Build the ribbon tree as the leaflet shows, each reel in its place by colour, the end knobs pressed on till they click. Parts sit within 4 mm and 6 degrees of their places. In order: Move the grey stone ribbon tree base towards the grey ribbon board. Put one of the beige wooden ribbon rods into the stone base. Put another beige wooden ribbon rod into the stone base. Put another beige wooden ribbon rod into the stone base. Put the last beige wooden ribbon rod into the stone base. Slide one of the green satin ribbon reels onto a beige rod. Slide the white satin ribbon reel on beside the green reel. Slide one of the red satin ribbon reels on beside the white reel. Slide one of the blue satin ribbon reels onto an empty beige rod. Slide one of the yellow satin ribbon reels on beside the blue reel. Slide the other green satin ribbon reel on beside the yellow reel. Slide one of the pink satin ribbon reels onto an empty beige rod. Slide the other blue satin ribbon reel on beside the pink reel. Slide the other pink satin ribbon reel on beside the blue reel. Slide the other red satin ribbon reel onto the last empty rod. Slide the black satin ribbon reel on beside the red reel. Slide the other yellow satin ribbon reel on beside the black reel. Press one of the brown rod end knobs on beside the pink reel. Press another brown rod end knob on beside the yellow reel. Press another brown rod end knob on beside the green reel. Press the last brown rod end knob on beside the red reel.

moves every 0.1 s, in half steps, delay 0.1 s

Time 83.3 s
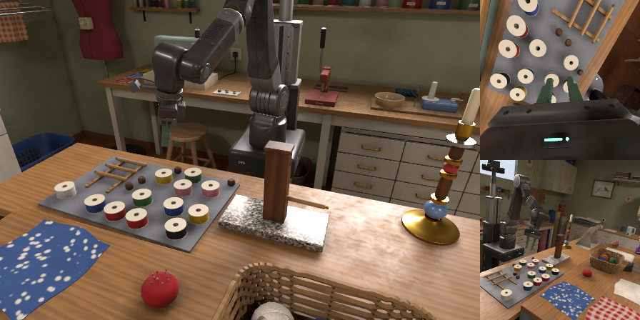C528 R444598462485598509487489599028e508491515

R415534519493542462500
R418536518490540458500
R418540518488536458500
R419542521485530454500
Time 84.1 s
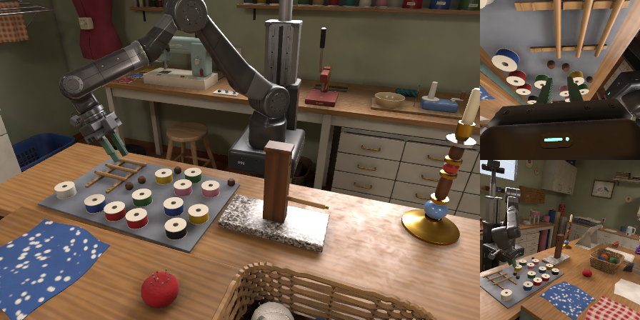C528 R410615470544589487531498595028e461517506

R458534521492508488500
R474524515496504494500
R484516511
R493508506500502500500
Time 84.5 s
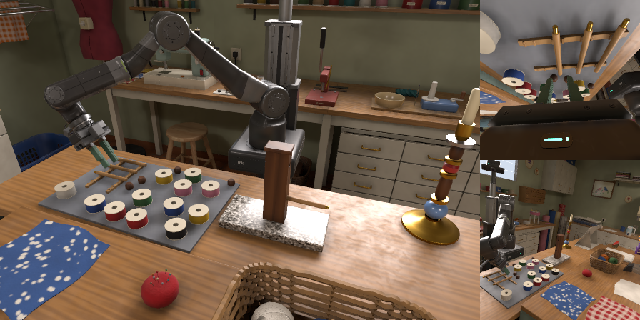C528 R399623475554582479537500593028e448529509

R498502504
hold
R502500501
hold
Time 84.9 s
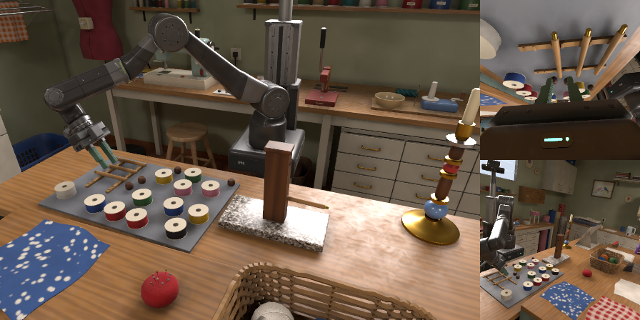C528 R398624475553582478538500593028e446530509

hold
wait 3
R506496501
hold
hold
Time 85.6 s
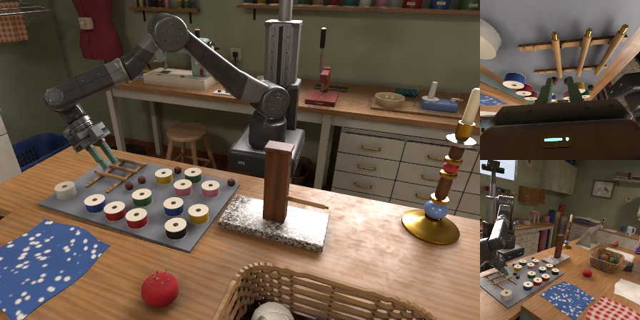C528 R399624475553582478538500593028e447530509

hold
R502512501
R503526499
R504540500
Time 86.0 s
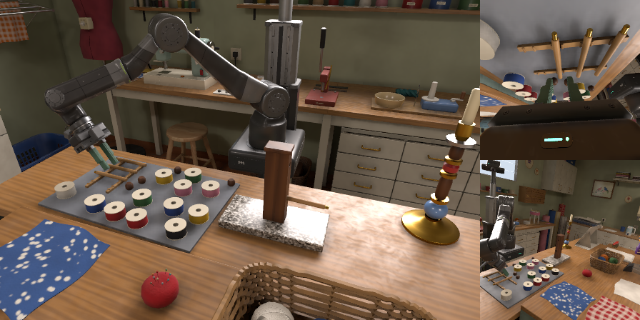C528 R399625475553582478538500593028e446530509

R504544502
R502536501
R502522501
hold
